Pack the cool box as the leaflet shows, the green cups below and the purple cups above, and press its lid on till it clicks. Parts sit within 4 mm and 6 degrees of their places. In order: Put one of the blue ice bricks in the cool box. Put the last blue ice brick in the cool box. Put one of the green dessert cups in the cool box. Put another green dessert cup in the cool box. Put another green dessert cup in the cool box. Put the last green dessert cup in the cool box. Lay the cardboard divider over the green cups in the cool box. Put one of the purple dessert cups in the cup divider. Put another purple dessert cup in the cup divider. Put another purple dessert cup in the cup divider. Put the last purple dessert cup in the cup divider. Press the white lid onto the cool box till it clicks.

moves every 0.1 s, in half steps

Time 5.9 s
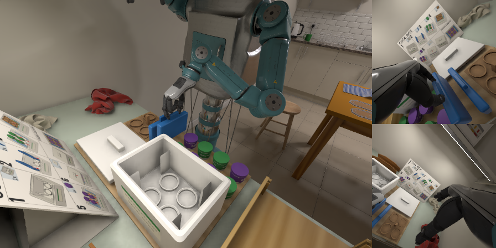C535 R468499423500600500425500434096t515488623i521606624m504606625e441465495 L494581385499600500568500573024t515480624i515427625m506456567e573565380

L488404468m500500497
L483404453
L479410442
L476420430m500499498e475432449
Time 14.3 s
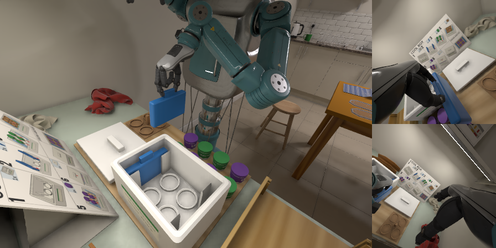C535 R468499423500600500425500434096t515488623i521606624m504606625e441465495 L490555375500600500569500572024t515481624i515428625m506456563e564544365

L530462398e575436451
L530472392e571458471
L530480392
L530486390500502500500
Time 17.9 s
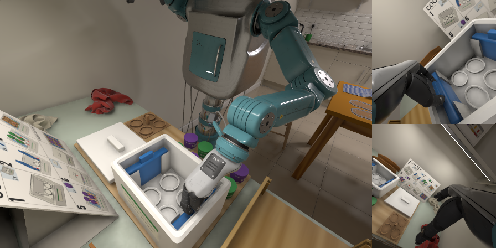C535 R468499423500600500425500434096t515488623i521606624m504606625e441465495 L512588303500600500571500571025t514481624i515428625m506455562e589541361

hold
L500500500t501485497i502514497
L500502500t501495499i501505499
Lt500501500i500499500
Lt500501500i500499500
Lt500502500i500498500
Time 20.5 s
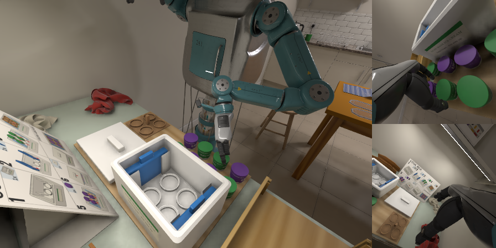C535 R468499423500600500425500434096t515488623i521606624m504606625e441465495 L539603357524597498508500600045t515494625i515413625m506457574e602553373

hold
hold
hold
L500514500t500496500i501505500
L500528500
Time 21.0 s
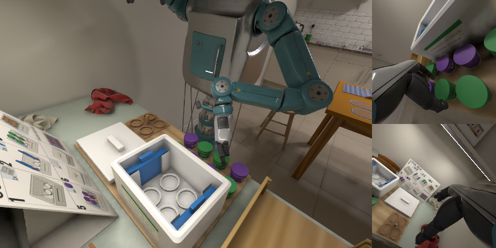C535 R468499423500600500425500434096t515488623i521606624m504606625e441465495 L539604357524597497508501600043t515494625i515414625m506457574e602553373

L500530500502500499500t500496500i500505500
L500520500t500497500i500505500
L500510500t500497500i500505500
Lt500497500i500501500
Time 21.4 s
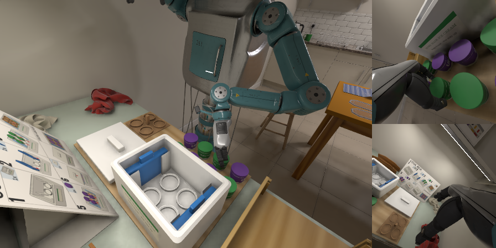C535 R468499423500600500425500434096t515488623i521606624m504606625e441465495 L539608357524597498508500600037t515490625i515419625m506457574e602555374

Lt500501500i500501500
L500498500t500495500i500506500m500500499
L500486500t501490499i501512499m500500497
L498468501500498500500t501487499i501514499
L497438497500494500500m500500497e490484482
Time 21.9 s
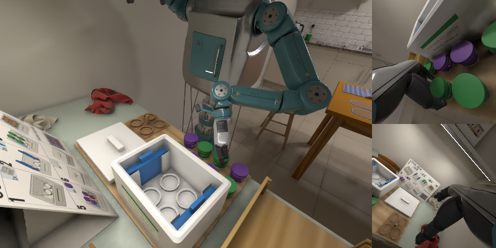C535 R468499423500600500425500434096t515488623i521606624m504606625e441465495 L539607357524597498508500600035t515489624i515421625m506457572e602554374

L494418494500494500500t500485498i501514498m500500497e483474472
L487414485500494500500m500500497e473440448
L482422483500494500500m500500497e465408431
L482426476499492498500e465398436
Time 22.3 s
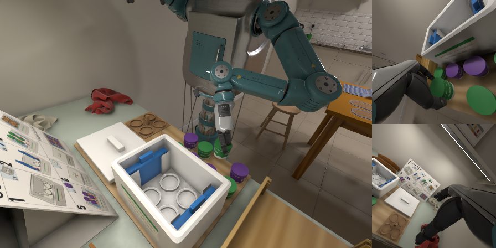C535 R468499423500600500425500434096t515488623i521606624m504606625e441465495 L536589355524597499504500600034t515488624i515421626m506457568e597543364

L471426463500492500500t501486499m500500497e459412452
L455424445500492500500e453426465
L443432432502490499500m500500497e446446475
L434442425502490499500e438466484
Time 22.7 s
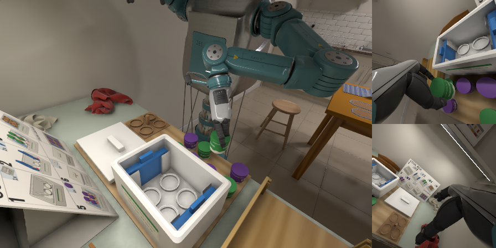C535 R468499423500600500425500434096t515488623i521606624m504606625e441465495 L528574344524597501497500600034t515488624i515422625m506457565e588527356

L430456419500492500500e434480492
L430468418498492501500m500499499e430486497
L430482419498492501500e430492504
L437498428498494501500e431494507
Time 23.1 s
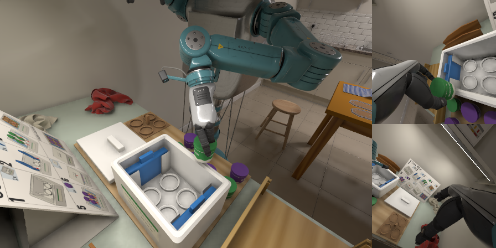C535 R468499423500600500425500434096t515488623i521606624m504606625e442465495 L514567327525597503490499600034t515488624i515422625m506456563e573524355

L457512451498496501500
L479522475
L493518492
hold
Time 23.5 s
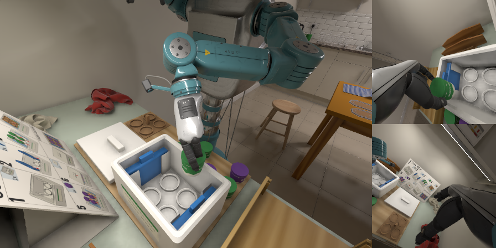C535 R468499423500600500425500434096t515488623i521606624m504606625e441465495 L508570320525597503488500599035t515488624i515422625m506456563e566524356

L500502500499500503500
hold
L500500500
L500508500
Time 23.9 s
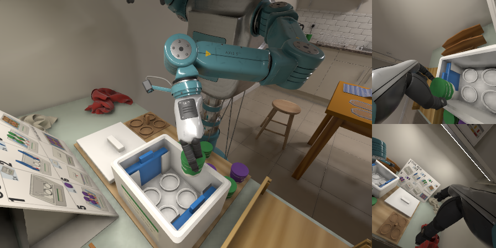C535 R468499423500600500425500434096t515488623i521606624m504606625e441465495 L508570320524597503488500599035t515488624i515422625m506456563e566524356

L499522498
L499546498
L499572498
L500594500
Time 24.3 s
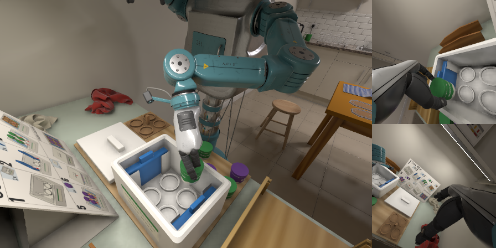C535 R468499423500600500425500434096t515488623i521606624m504606625e441465495 L508579320524597503488500599035t515488624i515422625m506456563e566528357

L500602500
L503596501e492534515
L501578502e491526511
L500556500t500486498m500499500
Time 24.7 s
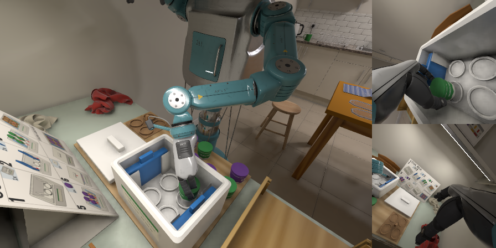C535 R468499423500600500425500434096t515488623i521606624m504606625e441465495 L508598320524597503488500599035t515488624i515422625m506456563e564536360

L500536500
L499518498
L500508500
hold
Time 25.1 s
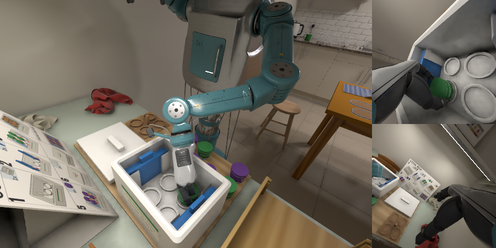C535 R468499423500600500425500434096t515488623i521606624m504606625e441465495 L508604320524597503488500599035t515488624i515422625m506455563e563538361

hold
hold
L500502500t500493499i501507499
Lt501500500i500501500
L500502500t500501500i500499500
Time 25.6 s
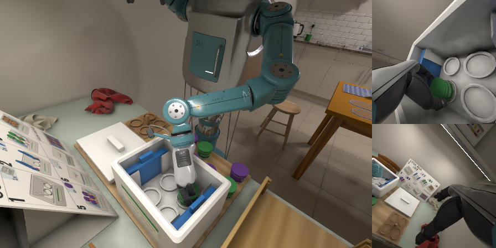C535 R468499423500600500425500434096t515488623i521606624m504606625e441465495 L508604320524597503488500599037t515490624i515421625m506455563e563538361

Lt500501500i500498500
Lt500502500i500498500
Lt500502500i500497500
Lt500506500i500493500m500501504
L500498500t500503500m500501506
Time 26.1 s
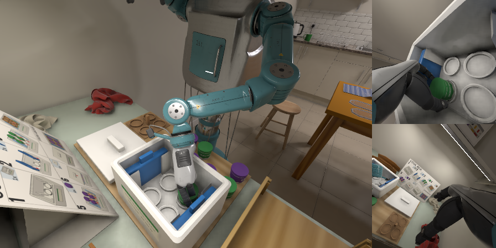C535 R468499423500600500425500434096t515488623i521606624m504606625e441465495 L508604320524597503488500599044t515494624i515415626m506456565e563538361

L500488500m500500506
L500472500m500500506
L500446500m500501505
L500424500501498502500m500501504
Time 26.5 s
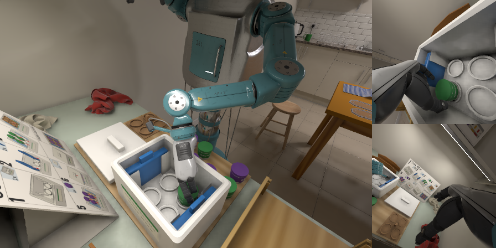C535 R468499423500600500425500434096t515488623i521606624m504606625e441465495 L508596320523597503488500599045t515495624i515412625m506456573e564536360

L500408500499500504500
L505404503501504508500e533458479
L516400503501510516500e560454477
L534404508502514525500
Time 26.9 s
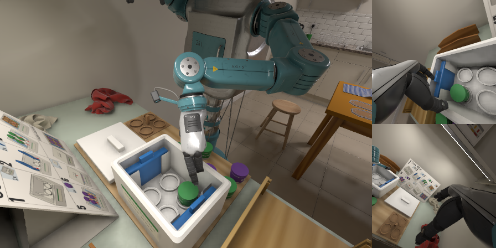C535 R468499423500600500425500434096t515488623i521606624m504606625e441465495 L510576321514599501493500600045t515495624i515412625m506457574e572528356

L562428516503516528500
L587460523502518531500
L603494526502518531500
L605520527502516531500
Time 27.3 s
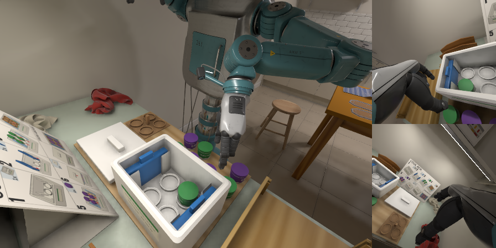C535 R468499423500600500425500434096t515488623i521606624m504606625e441465495 L527569325492600501506500600045t515495624i515412625m506457574e601521357

L594548525503516530500
L576568522503516528500
L545588515504512518500
L516602505502506508500
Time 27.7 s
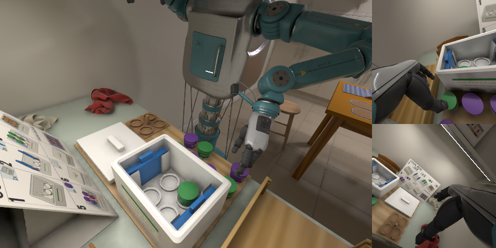C535 R468499423500600500425500434096t515488623i521606624m504606625e441465495 L539584330477597503515500599045t515495624i515412625m506457574e622512366

L502604499
L502592499
L503566501
L501542502
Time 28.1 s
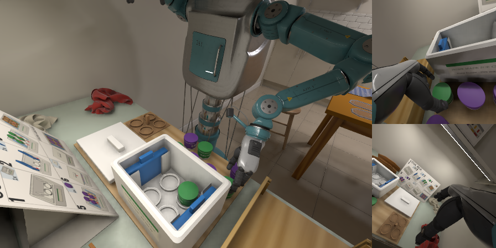C535 R468499423500600500425500434096t515488623i521606624m504606625e441465495 L540601330476597504516500599045t515495624i515412625m506457574e619520365

L500520500
L499508498
hold
hold
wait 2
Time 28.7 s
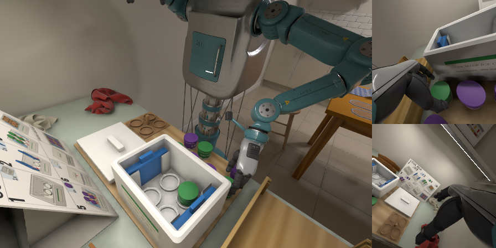C535 R468499423500600500425500434096t515488623i521606624m504606625e441465495 L540603329476597504515500599045t515495624i515412625m506457574e618521364

L500514500t500496500i500502500
L501528502t500494500i500505500
L501528502
L500520500t500495500i500505500e491506497
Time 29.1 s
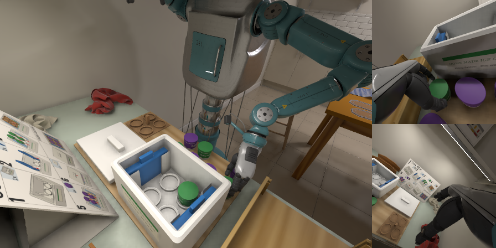C535 R468499423500600500425500434096t515488623i521606624m504606625e441465495 L539607330476597504515500599038t515490624i515416625m506457574e617523364

L500510500t500496500i500505500
Lt500496500i501500500
Lt500498500i500502500
L500500500t500494500i500507500m500500498
